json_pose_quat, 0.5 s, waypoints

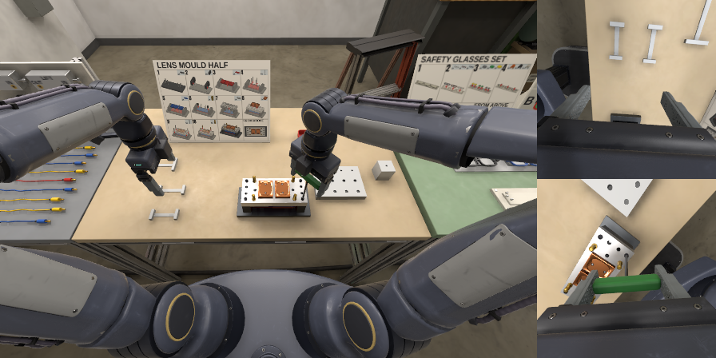R 368 -103 179, 0 0 -100, -74 -67 0, 83. L 387 278 188, 0 0 -100, 100 0 0, 106. Base. Head 0 55. Camera 44 1 655, 57 0 -82, 0 -100 0
{"right": {"position": [0.368, -0.103, 0.179], "rotation": [0.002, -0.914, 0.405, 0.000], "gripper": 0.083}, "left": {"position": [0.387, 0.278, 0.188], "rotation": [0.001, -0.706, -0.708, 0.002], "gripper": 0.106}, "base": [0.000, 0.000, 0.000], "head": [0.000, 0.961]}

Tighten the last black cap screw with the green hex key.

{"right": {"position": [0.368, -0.104, 0.176], "rotation": [0.002, -0.530, 0.848, 0.001], "gripper": 0.070}}
